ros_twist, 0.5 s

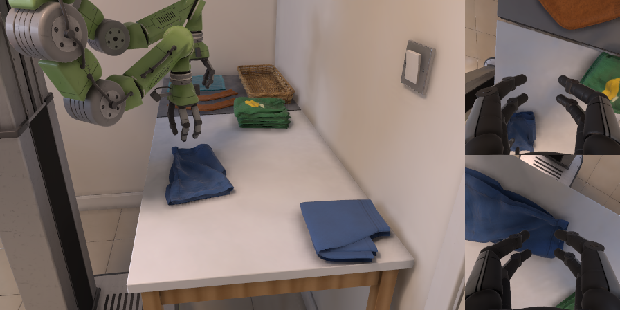R 295 88 881, 0 -1 -100, -43 90 0, 39, tips 18 -28 147, 18 28 147, -18 28 147, -18 -28 147. L 345 383 935, 0 0 -100, 98 22 0, 50, tips 19 33 147, 18 -33 147, -18 -33 147, -18 33 147. Base. Camera 308 -971 1336, 11 89 -45, 99 -12 -1

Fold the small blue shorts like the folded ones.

right_twist: {linear: {x: 0.013, y: 0.077, z: -0.013}, angular: {x: 0.00, y: -0.01, z: -0.33}}
right_gripper: {position: 0.040}
right_thumb: {thumb_x: 0.000, thumb_y: 0.000, thumb_z: 0.000}
right_index: {index_x: 0.000, index_y: 0.000, index_z: 0.000}
right_middle: {middle_x: 0.000, middle_y: 0.000, middle_z: 0.000}
right_ring: {ring_x: 0.000, ring_y: 0.000, ring_z: 0.000}
left_twist: {linear: {x: 0.000, y: 0.000, z: 0.000}, angular: {x: 0.00, y: 0.00, z: 0.00}}
left_gripper: {position: 0.050}
left_thumb: {thumb_x: 0.000, thumb_y: 0.000, thumb_z: 0.000}
left_index: {index_x: 0.000, index_y: 0.000, index_z: 0.000}
left_middle: {middle_x: 0.000, middle_y: 0.000, middle_z: 0.000}
left_ring: {ring_x: 0.000, ring_y: 0.000, ring_z: 0.000}
cmd_vel: {linear: {x: 0.000, y: 0.000}, angular: {z: 0.000}}
